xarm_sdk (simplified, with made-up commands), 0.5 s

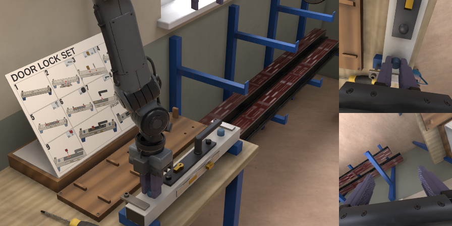R 547 -24 1226, 0 0 -100, 0 100 0, 94. L 100 476 975, 0 0 -100, -94 -35 0, 19. Base. Camera -653 919 1719, 71 -47 -52, -55 -83 0
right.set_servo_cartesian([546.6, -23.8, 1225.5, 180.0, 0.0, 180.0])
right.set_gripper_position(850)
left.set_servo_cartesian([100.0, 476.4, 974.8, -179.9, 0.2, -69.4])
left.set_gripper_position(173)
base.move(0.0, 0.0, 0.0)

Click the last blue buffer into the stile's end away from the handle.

right.set_servo_cartesian([546.6, -23.9, 1225.5, 180.0, 0.0, 180.0])
left.set_servo_cartesian([100.4, 476.1, 955.6, -179.9, 0.2, -69.4])
left.set_gripper_position(1)
base.move(0.1, -0.1, 0.0)
